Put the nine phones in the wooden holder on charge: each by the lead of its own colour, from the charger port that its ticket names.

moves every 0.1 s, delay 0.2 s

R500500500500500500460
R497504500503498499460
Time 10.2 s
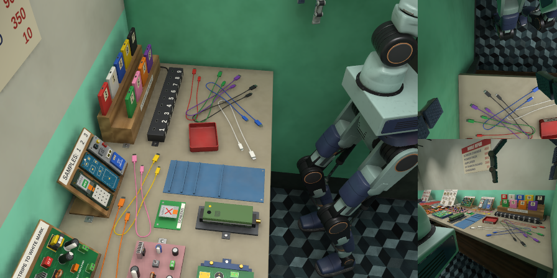C545 R590674578500600500518500402138e653577523

R492509501507496498460
R483519503512494496460
R474529505517492494460
R467539506520489492460
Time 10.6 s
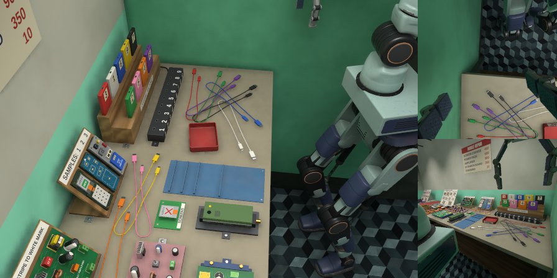C545 R587676578502600507522506403108e652576523

R463544507521488491460
R461546509519487490460
R460547510515486489500
R460546512511487488500
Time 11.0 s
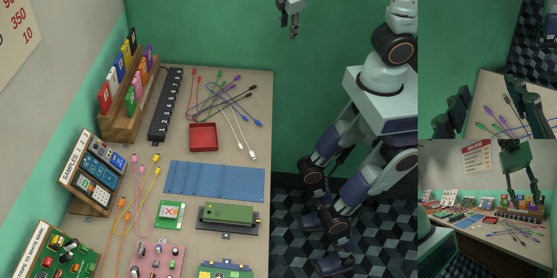C545 R573693581511593535539529413050e631577521

R461546513507487487500
R459545514504487486500
R458544514501488485500
R457543514498489484500
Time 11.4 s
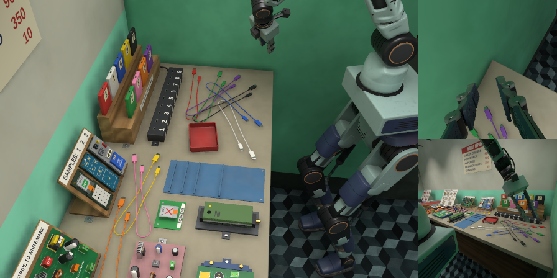C545 R557714587521584551561529426032e595589516

R457544514496490483500
R461544512496492485500
R469543509497493488500
R480536506498495493500
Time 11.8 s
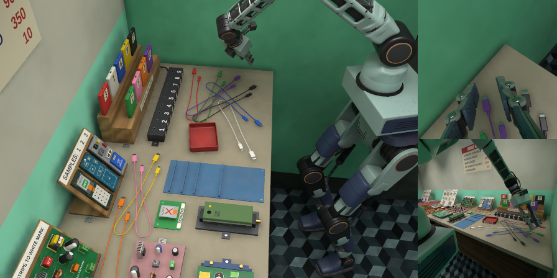C545 R538732592534579552576509436032e570612522

R491528503499497497500
R497517502
R499507501
R500501500
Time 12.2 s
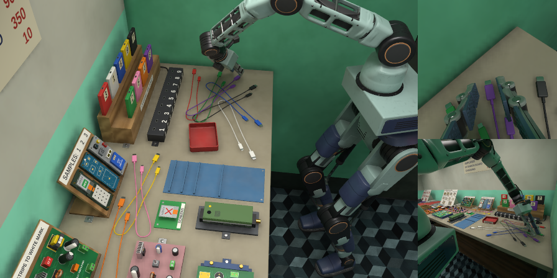C545 R531747595539576551580499440032e560632528

hold
R500500500500500500494
R500501501
R501503501500501500500
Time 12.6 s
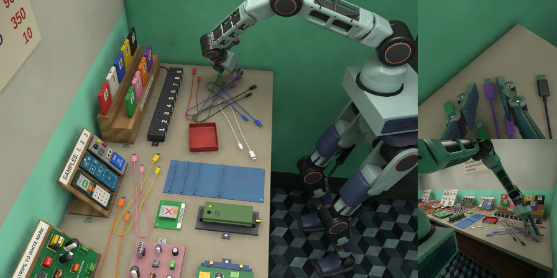C545 R531748595538577552580500440032e559633528

R501505501500502500500
R501506501
R500506500
R500505500
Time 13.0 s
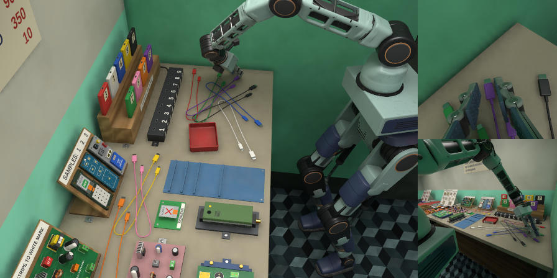C545 R531749595539577551579500439026e559634528

R500505500
R500506500
R500506500
R500506500
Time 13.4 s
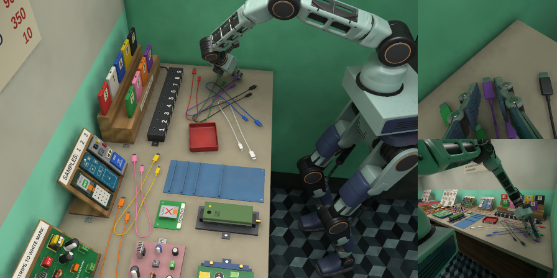C545 R532752595539577551579500439026e558636529

R500506500
R500506500
R500500500
hold
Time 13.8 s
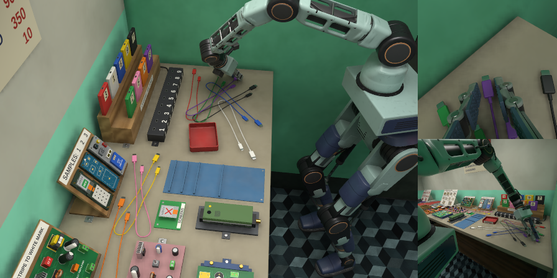C545 R532753595540576551579500439026e558638529

hold
hold
hold
hold
R500501500
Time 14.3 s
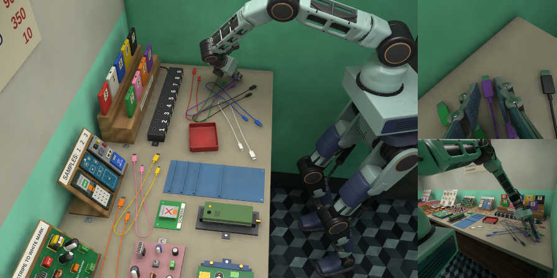C545 R532753595539577551579500439026e558638529

R500502500500501501474
hold
R499503500
hold
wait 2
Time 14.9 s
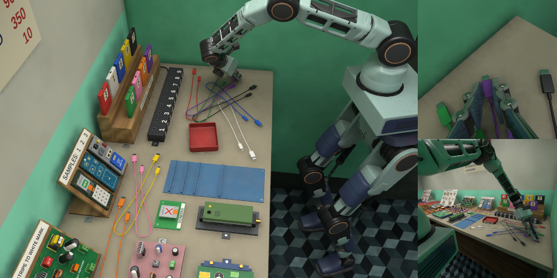C545 R532754595540577550579500438016e558638529

R499501500
R499497500
R499490500
R500482500
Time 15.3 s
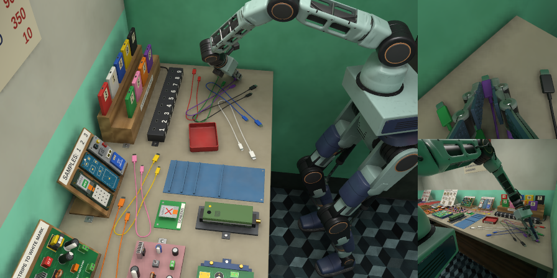C545 R532754595539577550579500438015e558638529

R501479500
R500485500
hold
hold
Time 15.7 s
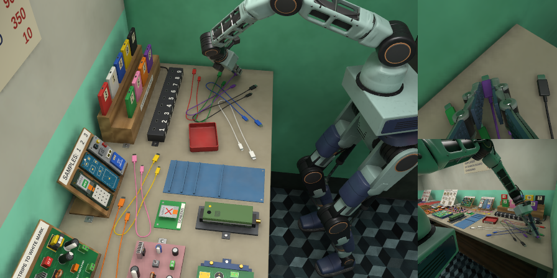C545 R532746595539577550579501438015e560633528

hold
R499490500500501501500
R497480500500501504500
R493479500500503511500
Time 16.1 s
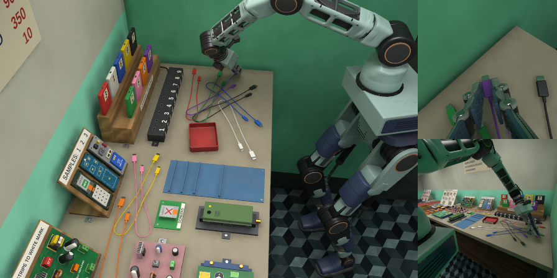C545 R532746595539577550579500438015e560632528

R487485500501505518500
R478492499501507525500
R471497498500508530500
R466500496498509533500
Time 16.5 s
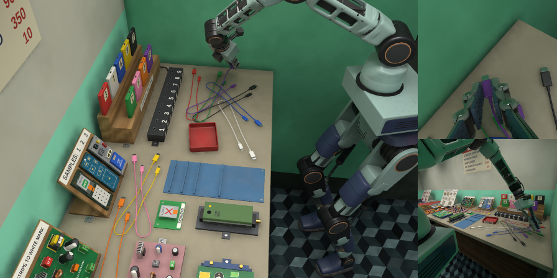C545 R527738595526583550573517434015e564623527

R464501495496509534500
R463500493494508535500
R462498492492508535500
R460495491489508534500
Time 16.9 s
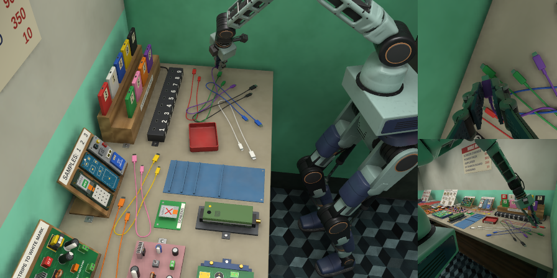C545 R512738593490588546548545424015e569615525

R458492491485508532500
R456490491480509530500
R454488492477509528500
R453488493475508525500
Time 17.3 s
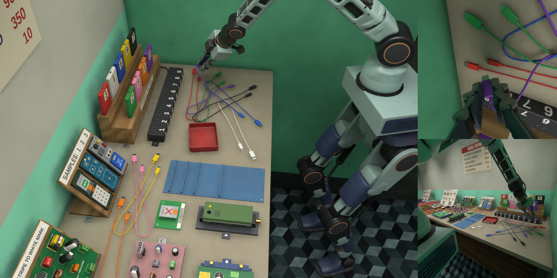C545 R495736589453581535514545412015e572611530

R456491494475507522500
R464500497479505517500
R473509498484503512500
R483517499490501508500
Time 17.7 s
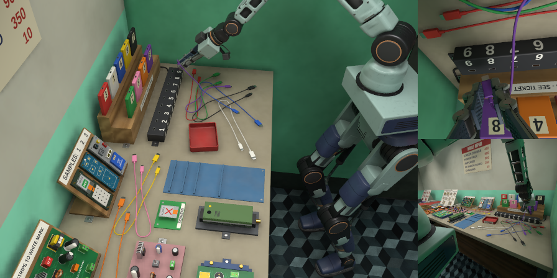C545 R476731587430570516490513401015e580615557

R492519500496500504500
R497513500
hold
hold
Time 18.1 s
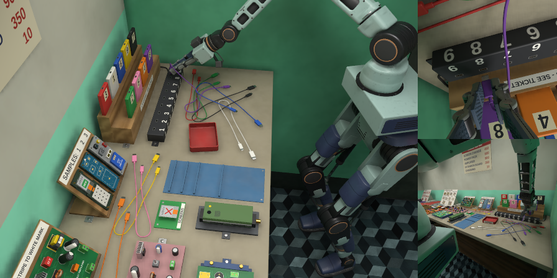C545 R470738587424564509488500401015e582628572

hold
R499503502498500500500
R498505503497500500500
R499505503
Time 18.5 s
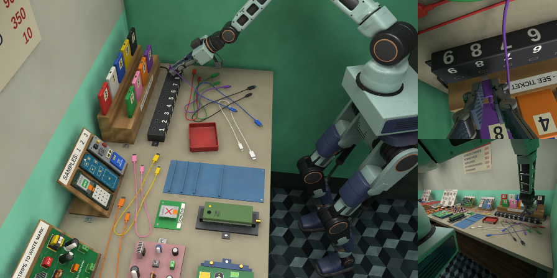C545 R469738587424564509488500401015e582629572

R500504501499500501500
R500504500
R500504500
R500505500
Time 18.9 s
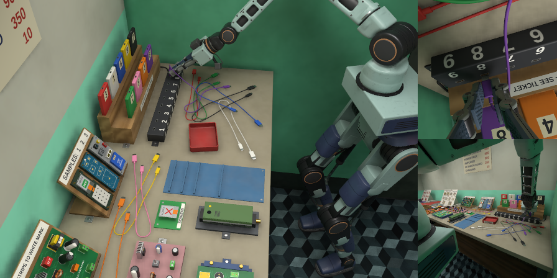C545 R469740588423564508488497401015e583632575

R500507500
R500510500
R501514500
R501516500
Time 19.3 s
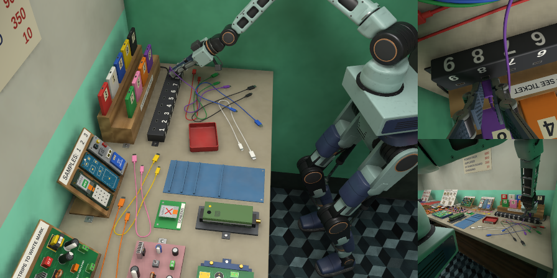C545 R469741588423563508488497401015e583633576

R501517500
R502518500
R502519500
hold
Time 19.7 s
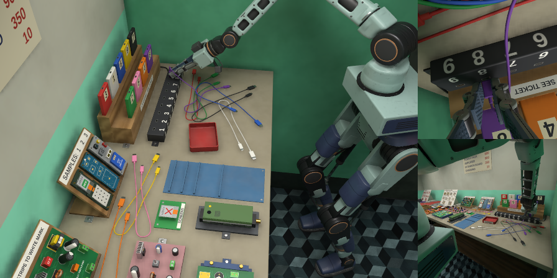C545 R469742588421561508488498401015e582635577

R503514500
R503510500
R502506500
R502503500
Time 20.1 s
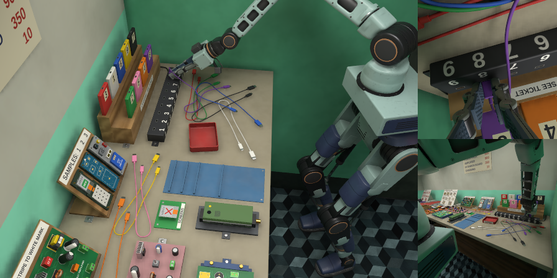C545 R469743588421561508488498401015e582636577

R502500500
R502499500
R502498500
hold
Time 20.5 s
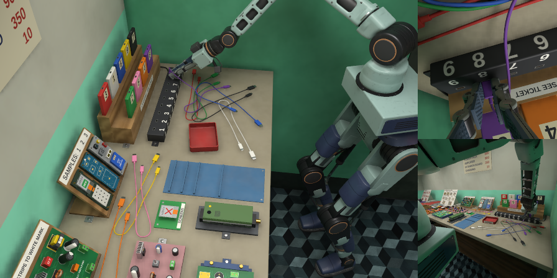C545 R469743588423563508488497401015e582635576

hold
R500499500500500500500
hold
hold
hold
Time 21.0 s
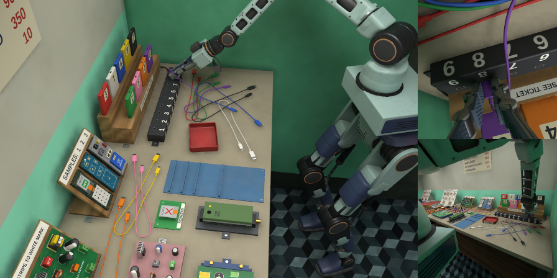C545 R469743588423564508488497401015e582635576

R501499500500500500510
hold
hold
hold
